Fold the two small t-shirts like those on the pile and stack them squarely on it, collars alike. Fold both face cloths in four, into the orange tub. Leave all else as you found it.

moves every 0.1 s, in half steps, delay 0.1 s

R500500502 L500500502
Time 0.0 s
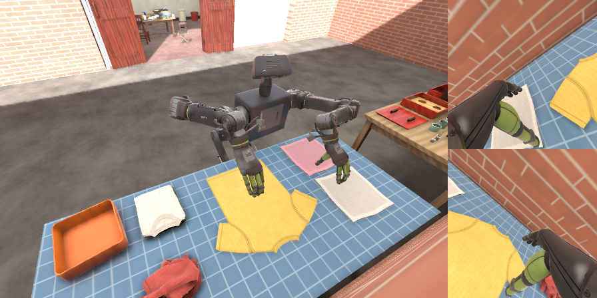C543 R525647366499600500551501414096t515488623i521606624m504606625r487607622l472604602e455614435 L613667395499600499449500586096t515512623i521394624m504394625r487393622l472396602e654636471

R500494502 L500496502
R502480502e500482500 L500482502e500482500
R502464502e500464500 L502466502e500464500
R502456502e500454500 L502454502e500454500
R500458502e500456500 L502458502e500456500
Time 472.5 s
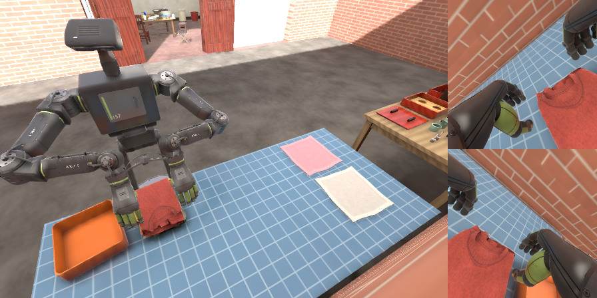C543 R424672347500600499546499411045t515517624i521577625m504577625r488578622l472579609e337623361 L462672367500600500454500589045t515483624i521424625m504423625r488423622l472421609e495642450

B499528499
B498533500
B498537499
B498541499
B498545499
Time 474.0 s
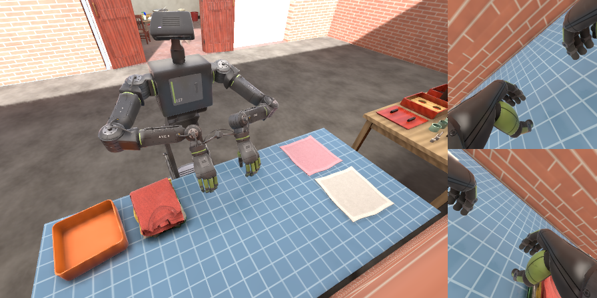C543 R492672386500600499545499411045t515517624i521577625m504577625r488578622l472579609e407623403 L530672406500600500455500589045t515483624i521424625m504423625r488423622l472421609e567642490

B496569498
B496570499
B497570498
B497569498
B497568498
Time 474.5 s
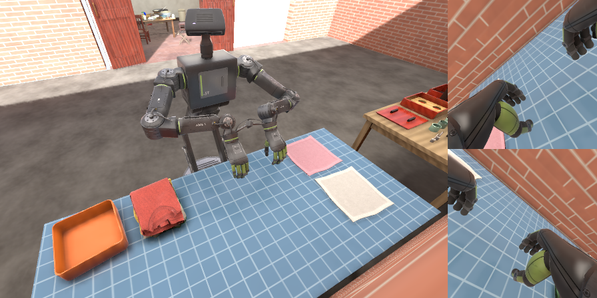C543 R525672405500600499544499410045t515517624i521577625m504577625r488578622l472579609e440623422 L563672424500600500456500590045t515483624i521424625m504423625r488423622l472421609e600642508

B496567499
B497566499
B497564499
B497562498
B497560498
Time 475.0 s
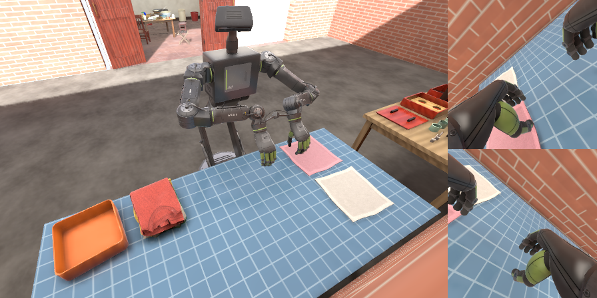C543 R556672422500600499544499410045t515517624i521577625m504577625r488578622l472579609e470623439 L594672441500600500456500590045t515483624i521424625m504423625r488423622l472421609e631642524

B497557498
B497554499
B497551499
B498547499
B498544499
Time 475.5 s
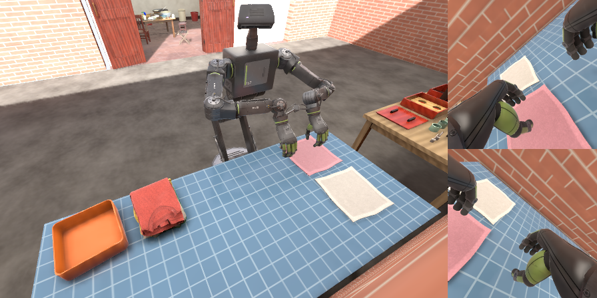C543 R581672436500600499543499410045t515517624i521577625m504577625r488578622l472579609e495623453 L620672455500600500456500590045t515483624i521424625m504423625r488423622l472421609e656642538

B498540499
B498536499
B498531499
B499526499
B499522500
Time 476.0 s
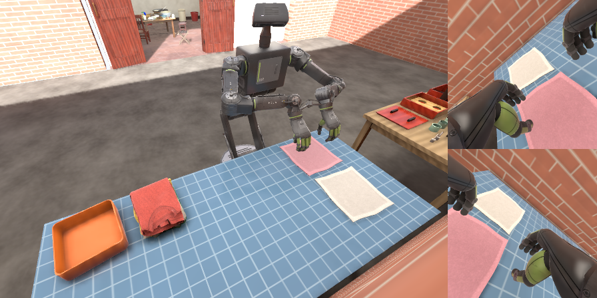C543 R598672445500600499543499410045t515517624i521577625m504577625r488578622l472579609e511623462 L637672464500600500457500590045t515483624i521424625m504423625r488423622l472421609e673642546

B499518500
B499513500
B500508499
hold
hold
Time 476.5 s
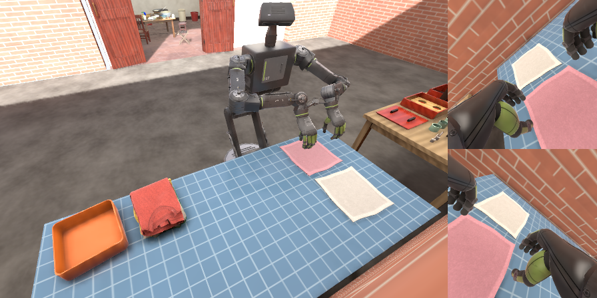C543 R605672449500600499543499410045t515517624i521577625m504577625r488578622l472579609e517623465 L643672467500600500457500590045t515483624i521424625m504423625r488423622l472421609e678642549

hold
hold
hold
R501526506 L501524506
R502552510 L500548510
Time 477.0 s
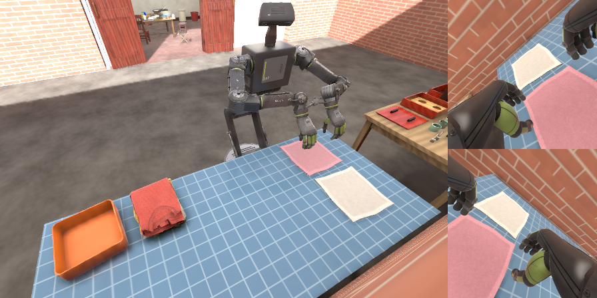C543 R605672449500600499543499410045t515517624i521577625m504577625r488578622l472579609e517624465 L643672467500600500457500590045t515483624i521424625m504423625r488423622l472421609e678642549

R502570514500498500500 L500564512500498500500
R504574513 L500568512
R502578514500498500500e508534509 L500574514
R503576516500498500500 L500574514
R504568513 L500564512498498500500
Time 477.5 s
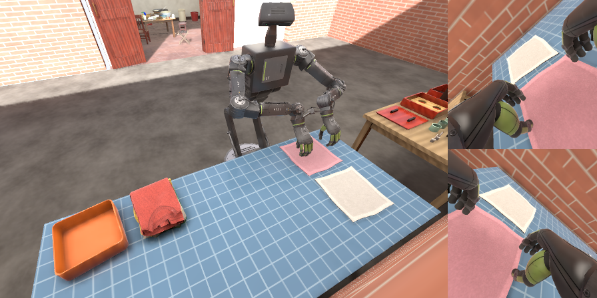C543 R605692452500600500544500410045t515517624i521577625m504577625r488578622l472579609e518634468 L643690470500600501456499590045t515483624i521424625m504423625r488423622l472421609e677651555

R502560512500498500500 L500554510
R499534508 L499532506
hold
R500500500
L500500502
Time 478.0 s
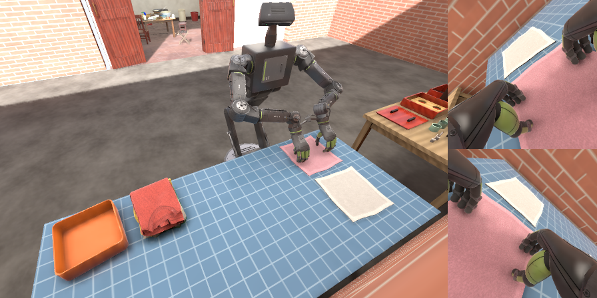C543 R606702454500600500545500411045t515517624i521577625m504577625r488578622l472579609e519639469 L643700471500600500455500589045t515483624i521424625m504423625r488423622l472421609e676654557

hold
R500506502 L500506502
R498512502 L498512500
R498516500 L498516500
R498514500 L498516500
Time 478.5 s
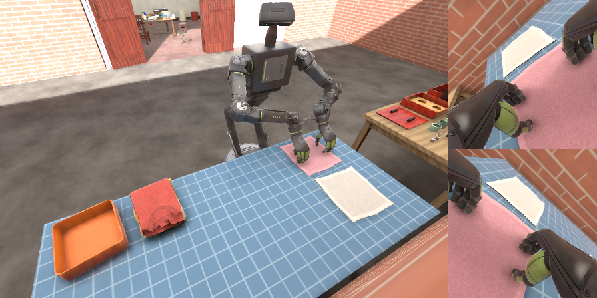C543 R606704454500600500545500411045t515517624i521577625m504577625r488578622l472579609e519640470 L643702471500600500455500589044t515483624i521424625m504423625r488423622l472421609e675655558

R498512500 L498512502
R498512500 L498512502i500499500
L498512502502500500500m500499500
R498510502t500501500 L498510502
Ri499501500 Lt501500500
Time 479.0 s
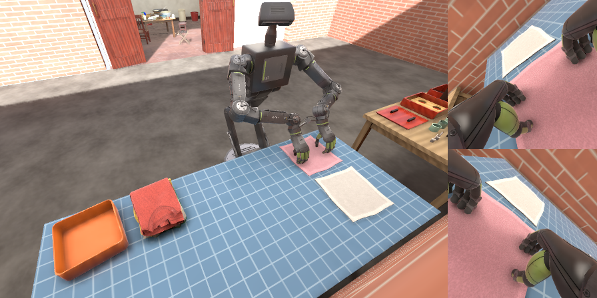C543 R606704454500600500545500411045t515516624i521576625m504576625r488578622l472579609e519640470 L643702471500600499455501589044t514483624i521424625m504424625r488423622l472421609e675655558

R498508502m500502501 Lm500499501
Ri500502501
Rt501501501 Li501498501
Lm500498501
hold
Lt502500501
Ri500501500 L500510502502500500500
Rt501507499i500494499m500495500r500495500l500495500 Lt501495501i500505500m500504501r500505500l500506500
Lt500494500i500506500m500505500
Ri500494500m500495500r500495500l500495500 Li500507500m500506500r500505500l500506500
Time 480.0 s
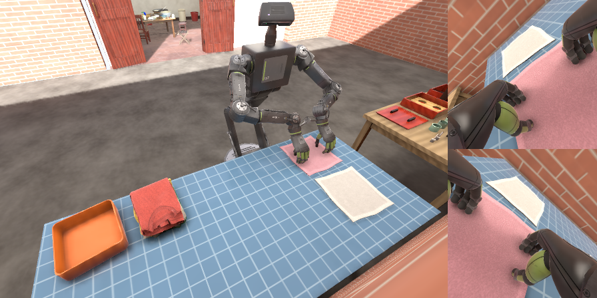C543 R606704454500600500545500411038t515520624i521573625m504574625r488574622l472576609e519640470 L643702471500600499455501589040t515481625i521427626m504426626r488426622l472425609e675655558

Rt500504500i500496500m500495500r500495500l500495500 L499510504t500493499i500507499m500506499r500505500l500505500
Rt500503500i500496500m500495500r500495500l500495500 Lt500493500i500507500m500505500r500505500l500505500
Rt500504500i500495500m500495500r500495500l500495500 Li500506500m500505500r500505500l500505500
Rt500504500i500495500m500495500r500495500l500495500 Lt500495500i500505500m500505500r500505500l500505500
Rt500505500i500495500m500495500r500495500l500495500 Lt500493499i500507499m500505500r500505500l500505500
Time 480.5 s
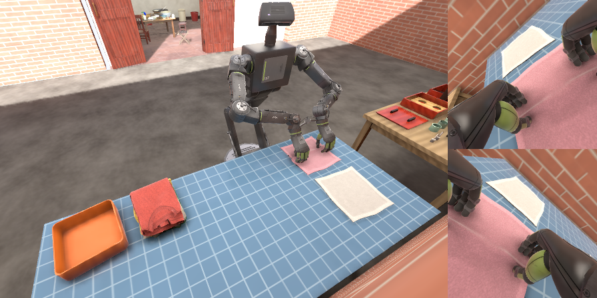C543 R606704454500600500545500411028t515524624i521567626m504567625r488567622l472568609e519640470 L643702471500600499455501589025t514475625i521435626m504434625r488434622l472433609e675655557

Rt500505500i500494500m500495500r500495500l501495500 Lt501493499i500507499m500505500r500505500l500505500
Rt500505500i500495500m500495500r500495500l501495500 Lt501494500i500506500m500505500r500505500l500505500
Rt500506500i500494500m500495500r500495500l500495500 Lt500496500i500505500m500505500r500505500l500505500
Rt500506500i500494500m500495500r500495500l500495500 Lt500495500i500505500m500505500r500505500l500505500
Rt500506500i500494500m500495500r500495500l500495500 Lt500494500i500506500m500505500r500505500l500505500
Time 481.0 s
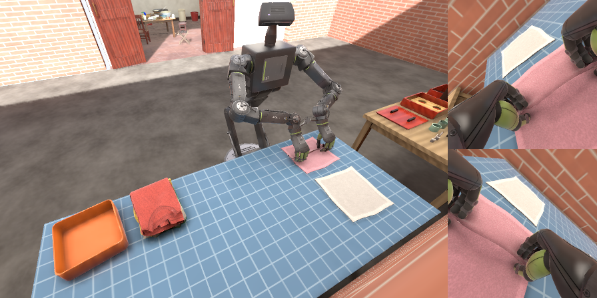C543 R606704454500600500545500411014t515530625i521559626m504559625r488559622l472560609e519640470 L643702471500600500455501589011t515468625i521443626m504442625r488442622l472441609e675655557

Rt500506500i500493500m500495500r500495500l500495500 Lt500493500i500506500m500505500r500505500l500505500
Rt500507499i500493499m500495500r500495500l500495500 Lt500492499i500506499m500505500r500505500l500505500
Rt500508499i500493499m500495500r500495500l500495500 Lt500496499i500502499m500505500r500505500l500505500
R496510501t500503499i500493498m500494499r500494500l500495500 Lm500506500r500505500l500505500
Ri500495499m500494500r500494500l500495500 Lm500506500r500505500l500504500
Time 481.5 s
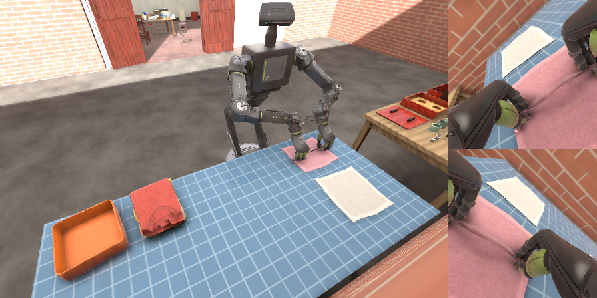C543 R606704454500600500545500411005t515532625i521552626m504553626r487551622l472552609e519640470 L643702471500600500455501589005t515468626i521447626m504448626r488450622l472449609e675655557

Ri500499500m500494500 L501510504t500493498m500501499
R496508503t501510498i499497499m500498499 Lt501481495i499507498m500503498
Rt502523493i499490496m501496497 Lt503470489i499513495m501505496
R496510503t504534487i498484493m501493495 Lt504463483i499517492m501509495
Rt504536484i498482492m501491495
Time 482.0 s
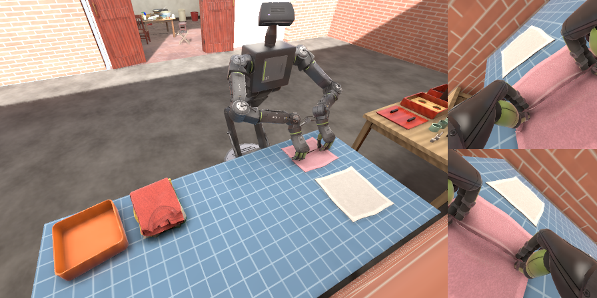C543 R606704454500600500545500411003t516533625i522551626m504551626r487547622l472549609e519640470 L643702471500600500455500589002t514465625i520448625m504448625r488453622l472451609e675655557

hold
Rt503536484i495482492m501490496
Ri497481491m501490495
hold
Rm500490495
Ri498480491
hold
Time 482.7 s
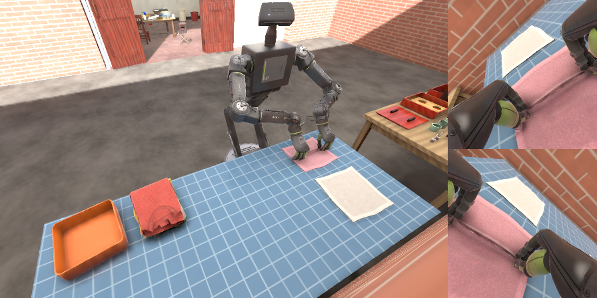C543 R606704454500600500545500411001t515535625i521551626m503550626r487547622l472549609e519640470 L643702471500600500455500589002t514465625i517447625m504448625r488453622l472451609e675655557

hold
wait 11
Rt503532486i499485493m502494496r500503500l500503501 Lt505470487i503514494m500507496r500497500l499498501
Rt501512495i501503501m501508500r499514502l498512502 Lt503489495i503500499m500493499r499490501l498488502
Rt500489499i501521500m500524501r499530502l499524501 Lt501512500i503481501m500480501r499474501l499476501
Rt500479500i500525500m500525500r500527500l500525500 Lt500522500i501474501m501477501r499472500l501475500
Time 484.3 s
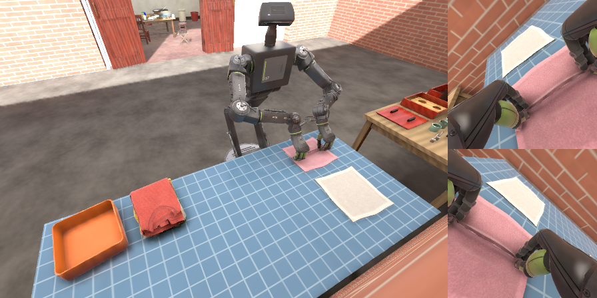C543 R606704454500600500545500411007t515535624i521556627m504559626r487561624l470561611e519640470 L643702471500600500455500589008t515465624i520443625m504441625r487441623l470439611e675655558

Rt500476500i499524498m501521499r501517498 Lt500525500i501476500m501480500r501480499
Rt500480499i499520497m501516498r501507498l502508499 Lt500520499i501480499m500483499l502492499
Rt500487498i499514497m501511499l501505499 Lt501513498i501487498m500488499r501497499l501494499
Rt500491499m501508500 Li501490499m500491500
Rt500498500i500503501m500505501r500498500l500500499 Lr500499500
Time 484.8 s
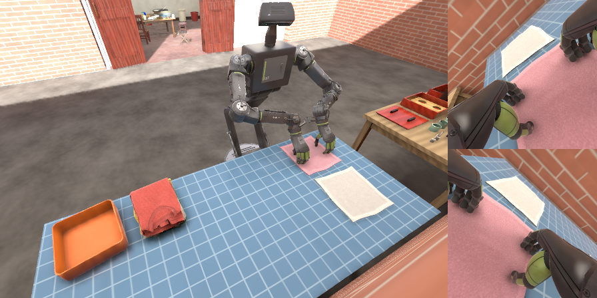C543 R606704454500600500545500411058t515511623i520585623m505583624r488579622l472580610e519640470 L643703471500600500455500589058t515490623i521416624m504417624r488421621l473419610e675655558

R498506502t500513500i501492502m500498501 Lt500492501i500504501m500500501r500502500l500502499
Rt501525497i501484501m499494500 Lt501477499i499514501m500505501
R498508500t502533494i500480499m500491500 Lt502466495i499520499m500509500
Rt502524494i500485498m500491499r500497500l500497500 Lt502471493i499517498m500509499r500501500l500501500
Rt501508499i500491499m500494500r500494500l500493500 Lt501485496i500513498m500509499r500506500l500506500
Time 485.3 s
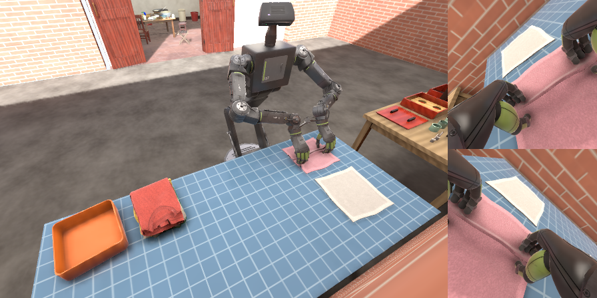C543 R606704453500600500545499411015t517541619i521569624m504574624r488576622l472578609e519640470 L643703471500600500455500589018t517461619i521431624m505426624r488423621l473421609e675655558

R497508505t499496503m500496501r500492500l500491500 Lt499500501i500506499m500506500r500509500l500509500
Rt499491504i500498501r500493500l500493500 Lt499507504i500503501r500509500l500509500
R497510505t499492503m500498501r500494500l500495500 Lt499509504i500500501m500501501r500507500l500506500
Rt499494502i500499501r500496500l500496500 Lt499508503m500501501r500505500l500505500
Rt500495502r500497500 Lr500504500l500504500
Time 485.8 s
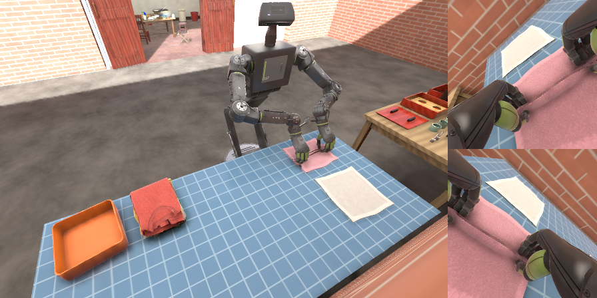C543 R606704453501600499545499411019t516534622i521566625m504570624r488566622l472568609e519640470 L643702471500600500455501589017t516465622i521435624m505431624r488435622l473433609e675655558

R497510505 Lt499505501i500499501
Rt500496501i500501500r500498500l501499500
Rm500499501l501499500 Lt500504501r500501500
R497510505 Lt500504501
Rt500496501l500499500 Lm499500501
Ll500501500
R496508503
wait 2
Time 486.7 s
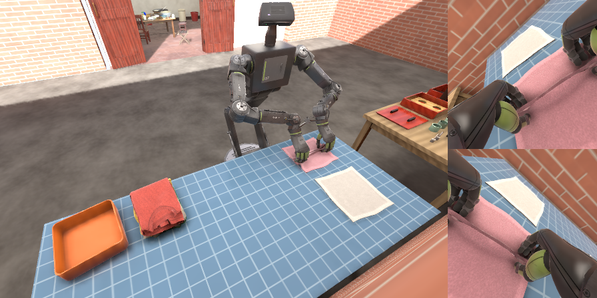C543 R606704453500600499545499411022t516531624i521567625m504569625r488563622l473565609e519640470 L643702471500600500455501589021t515470623i521435625m504432625r488438621l473436609e675655558

R497510505
hold
hold
hold
hold
hold
Li500498500
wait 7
Rt500496501i500502501m500501500r500502500l500502500 Lt500504501i500498501m500499500r500499500l500498501
Rt499490501i500507501m500506500r500509500l499509501 Lt500510501i501492501m500494500r500491501l499491501
Rt499483501i500513501m500511501r500517500l500516501 Lt500516501i500486501m500488501r500483500l499485501
Rt500482500i500514500m500512500r500513500l500514500 Lt500516501i500485501m500487501r500486500l500487500
Rt500484500i500513500m500511500r500511500l501511499 Lt500514500i500487500m500489500r500489499l501489499
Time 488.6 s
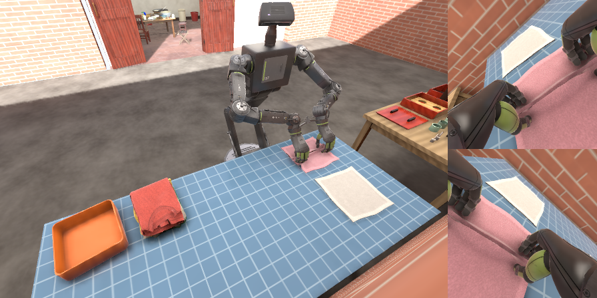C543 R606704454500600499545499411038t515521624i521574626m504576625r488575622l472577610e519640470 L643702471500600500455500589040t515480624i521426625m504425625r488425622l472424610e675655558

Rt500488499i500509499m499508500 Lt500511500i500490500m500492500r500494500l501493499
Rt500491500i500507500 Li500492499m500494500
Rm499505501
R498508500t501493500m500504501 Lm501496500
R498506500m500504501 Li501498500
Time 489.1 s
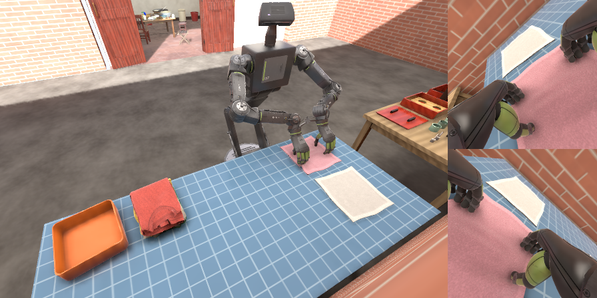C543 R606704454500600500545500411057t515511624i521584625m504582625r488583622l473585609e519640470 L643702471500600500455500589059t515490624i521415625m504417625r488417622l473415609e675655558

Ri501501500 L501506504i501499500
Rt500499501m500503501r500496500l500496500 Lt500497500i500502501m500500501r500504500l500504500
R496504501t500508500i500497500m500499500 L500504502t500491499i500506500m499502500
Rt500515500i500494500m500497500 Lt500484498i500509500m499504500
Rt501518498i499491499m500496499l500499500 L500506502t501484498i500509499m500505499
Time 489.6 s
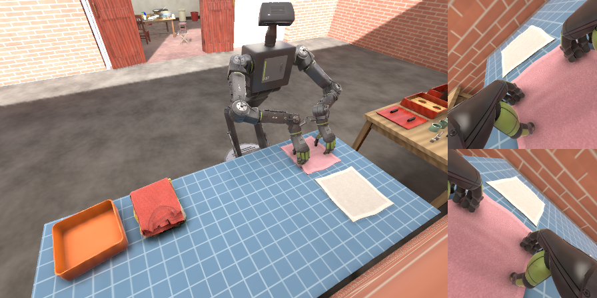C543 R606704454500600500545500411056t515512624i521584625m504582625r488579622l473581609e519640470 L643702471500600500455500589053t515485624i521417625m504417625r488421622l473419609e675655558

Rt500512499m500495500r500497500l500497500 Lt500491499i500507500m500505500r500503500l499503500
Rt500505499i500495500m500495500r500494500l500494500 Lt500498500m500504500r500505500l500505500
Rt500499500m500496500r500493500l500494500 Lt499502501m500503501r500506500l500506500
Rt500498501l500495500 Lt499503501r500505500
Rt499497501m500498500r500497500l500497500 Lm500502500l500503500
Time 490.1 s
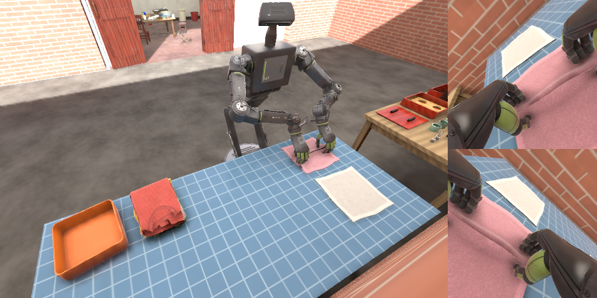C543 R606704454500600500545500411035t516525623i521576625m504576624r488573622l473575609e519640470 L643702471500600500455500589036t516475623i521424625m504423625r488427622l473425609e675655558

Rm500498501r500498500l500498500 Lt500502501m500502500r500502500l500502500
R498504502r500498500l500498500 Lr500502500l500502500
Lt500502500
Rm500499500r500498500 Ll500501500
Rt500498500l500499500 Lr500501500l500501500
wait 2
Rt499496501i500501501m500501501r500503500l500502500 Lt499504501i500499501m500498501r500497500l500498500
Rt499486502i500511501m500511501r500514501l500510500 Lt499514502i500490501m500489501r500486501l500491500
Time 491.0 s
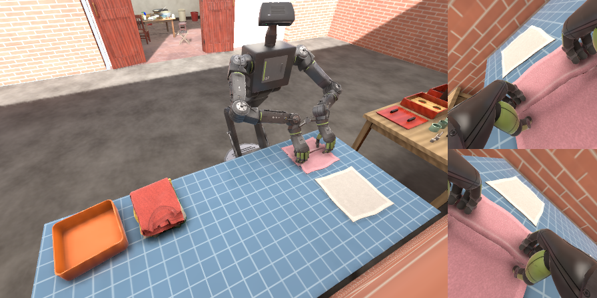C543 R606704453500600500545500411037t516523624i521575625m504574625r488568622l473571609e519640470 L643702471500600500455500589037t516477624i521425625m504425625r488431622l473428609e675655557

Rt499476501i500518500m500522500r500526500l499524497 Lt499524502i500480501m500481501r500477501l499476497
Rt500476500i500520500m500522500r500522500l499525495 L501506504t500525500i500478500m500481501r500476499l499475496
Rt500479498i500518499m500519499r500516499l500517496 Lt500521498i500482498m500482499r500484499
Rt500482497i500513498m500514499r500508499 Lt501517496i500487497m500484498r500491499
Rt500486497i500508498m500512499r500505499 Lt500512497i500492498m500485498
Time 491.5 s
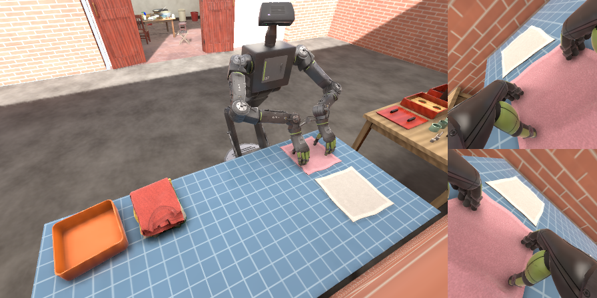C543 R606704453500600500545500411086t515498625i521600626m504598625r487596622l472599605e519640470 L643702471500600500455500589087t515505625i521401625m504405626r488402622l472401605e675655558

Rt500491498 Lt500507498i500499500
Rt500499500i500500501m500503500r500497500l500499500 Lt500503499i500504501
Rt500511503i500493502m500496501r500496500l500497502 Lt500497501m500498500r500504500l500501500
Rt500521504i500488503m500492501r500496500 Lt500488503i500506502m500504501l501503502
Rt500530503i500485503m500489501 Lt500483504i500508502m500507502r500504500
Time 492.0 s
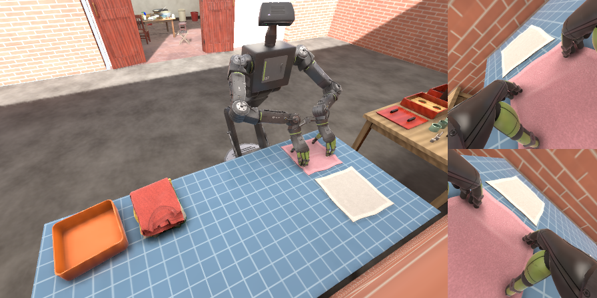C543 R606704454500600500545500411093t515493625i521600626m504603625r488596622l472598606e519640470 L643702471500600500455500589096t515511623i521398625m505396624r488402622l472402605e675655558

Rt501533500i500486501m500490500 Lt500483503i500508502
R498506502t501522499i500492500m500495500
Rt501507499i500498499r500498500l501498501
R498506502t500507496i500489496m500486499r500489500l501491503 Lt500497500
R498504502t500501497i500492496m500487499r500482500l501483503 Lt501500500i500501500r500501500
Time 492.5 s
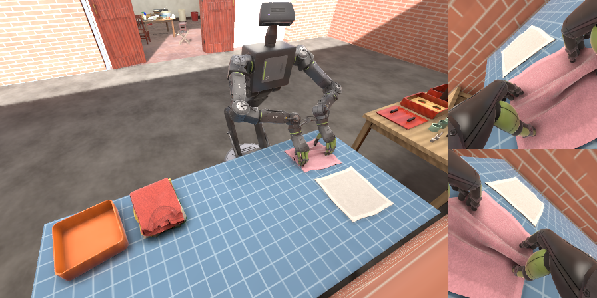C543 R606703453500600499545499411048t516524626i521583629m504591626r488594622l472595607e519640470 L643702471500600500455500589078t515496626i521404627m505402626r488405622l473404606e675655558

Rt500497499i500495496m500492500 L498504502t500502500i500500499
Rt500501500i500493498m500490500r500485500l500485500 Lt500503499i500499499m499500499l500501500
Rt500501500i500494499r500488500l499488499 Lt500504499
R498502502t500501500i500495500r500491500 Lt500504499r500501500l500501501
Rt499499500i500499500m500498500l500496500 Lm500501500r500502500l500501501
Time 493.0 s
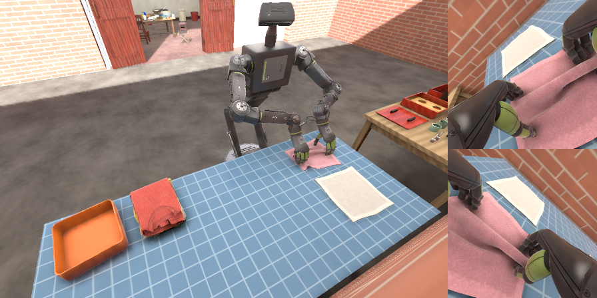C543 R606704454500600500545500411030t516526623i521570625m504572625r488569622l472570609e519640470 L643702471500600500455500589081t515499625i521404626m504402625r488405622l473405607e675655557

Rt499498500
R498504502r500499500
Lt501502499
hold
Rt500498501
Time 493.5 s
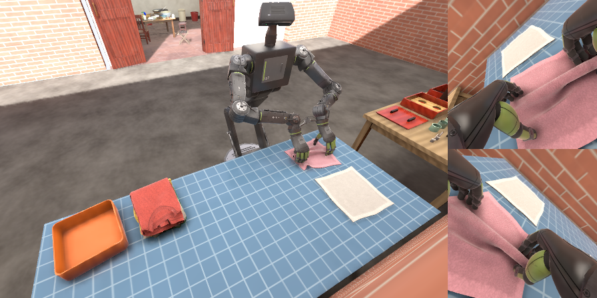C543 R606704454500600500545500411031t515525623i521570625m504571625r488566622l472568609e519640470 L643702471500600500455500589084t515501624i521403626m504402625r488407622l473406607e675655557

Ri500501500 Li500501500r500501500l500501500
Lt500499500m500502500r500502500
L500502502t500498500i500502500
R500496502t500498500m500501500r500502500l500502500 L500494502t500489501i500506500m500505500l499500501
R501488504t500495500i500503500m500504500r500506500l500506500 L500486502t501477500i500513501m500508500r500501500
R501480504t500493500i500505500m500505500r500510500l500510500 L502478502t501466497i500519500m500511500r500502500l500503501
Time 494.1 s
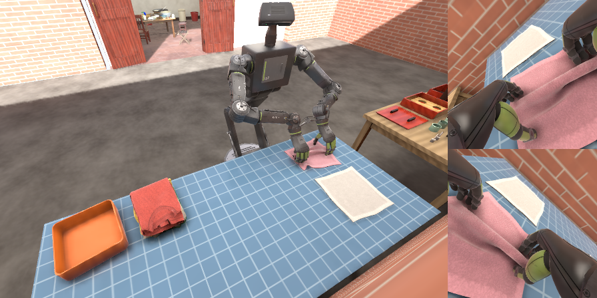C543 R606703454500600500545500411033t515523624i521571625m504571625r488567622l472569609e519640470 L643701471500600500455500589074t515496625i521408625m504405625r488409622l472406608e675655557

R501478504i500505500m500505500r500509500l500509500 L502476502t502471495i500517499m500512500r500505500l500505501
R501472504 L500472502t499511500i500499499m500505500r500505500l500505501
R500478502 L500478500l499500500
Ll499497499
Ll499496499
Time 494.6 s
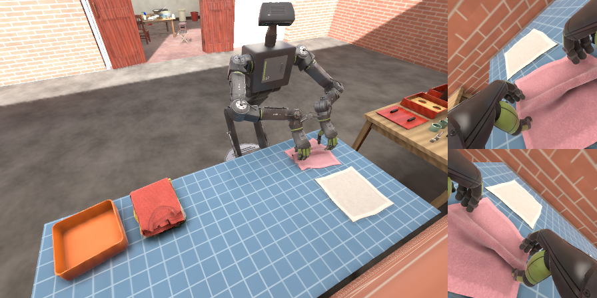C543 R606697454500600500545500411045t515517624i521577625m504577625r488577622l472579609e519638469 L644695471500600500455500589055t515486624i521417625m504416625r488414622l473416611e676653557

hold
R497498505t500513500i500489500m500489500r500488500l500489500 L497498505t500487500i500512500m500512500r500512500l499505499
R495494509 L493494509t500487500
R494490513t500512500i500489500m500489500r500488500l500490500 L492490513t500488500i500512500m500512500r500512500l500506499
R493490517t500507500i500492500m500492500r500496500l500492500 L490490516t500490500i500512500m500511500r500512500l500507499
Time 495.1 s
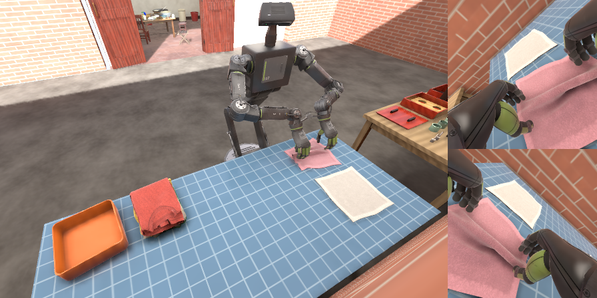C543 R606696455500600500545500411024t515528624i521567625m504567625r487567622l472570610e518637469 L643694472500600500455500589038t515480625i521427625m504426625r488425622l472421610e677653557

R491492520t501506498i500497499m500499499r500496500l500495500 L491492518t500490500i500511500m500511500r500512500l500510499
R491494520t500502500i500497500m500496500r500495500l500495500 L489494518t500490500i500511500m500511500r500511500l500510500
R491496520t500502500i500496500m500496500l500497500 L489494518t500496500i500505500m500505500l500512500
R491498522i500497501m500497501 L487498520t500496500i500503500m500504500l500505500
R491500522t500503500i500499500 L487500520t500496499i500502500m500501500l500506500
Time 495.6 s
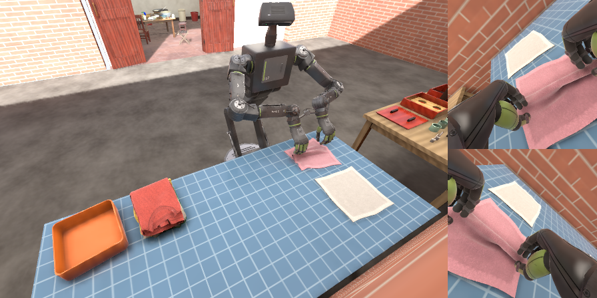C543 R604694460500600500545500411011t515534624i521560625m504560625r487560622l472562610e516638469 L641692477500600500455500589013t515468625i521441625m504440625r488440622l472436609e677653559

R491502522t501515495i500493497m500496498 L487502518t501488496i500507498m500503499
R491506520t500503499i500497499m500498499 L489504518t500495499i500503499m500501500
R493508519t501509497i500493499m500497499 L489506518t501492497i500504498m500502499
R493508519t501512495i500492498m500496499 L489508518t500503501i500498500m500499500
R495508517t499493502i500503501m500502501 L488508516t500506502i500496502m500499501
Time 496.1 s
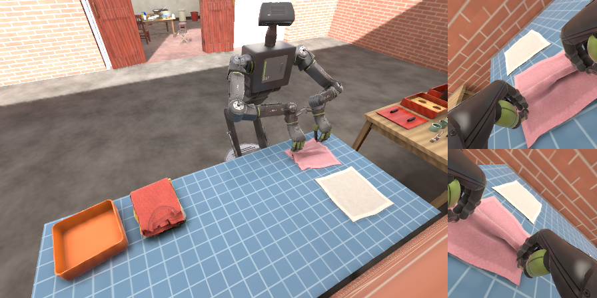C543 R602695465500600500545500411000t516543622i521554624m504557624r488559622l472561610e515639470 L637693481500600500455500589000t516458622i521446624m504442624r488441622l472439609e677655561

R496506513t499491503m500502501 L492508512i500496502m500499501
Li500498501
hold
hold
R498514502 L500512502
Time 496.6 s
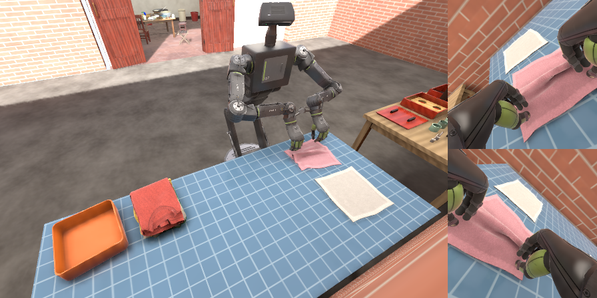C543 R601696467500600500545500411007t515536624i521558625m504558625r488559622l472561610e515640470 L636694483500600500455500589008t515465624i521442626m504441625r488441622l472440609e677655562

R498526502e502504502 L498524502
R498530502 L499530504498500502500
R500526502 L498526502
R499518504 L500518502
R498508502 L498506502
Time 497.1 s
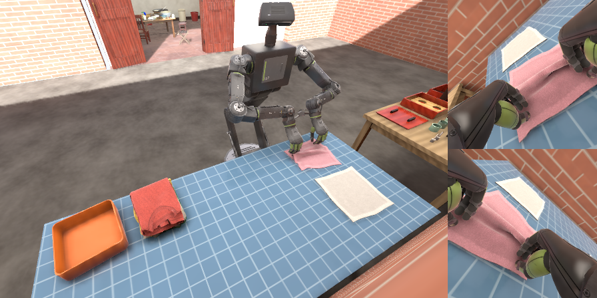C543 R601702468500600500545500411007t515535624i521558625m504558625r488559622l472561610e516642471 L636700483499600500455500589008t515465624i521442626m504441625r488441622l472440609e676657564

hold
hold
L500502502
R500504502500502500500 L500504502
R498506502 L498508502
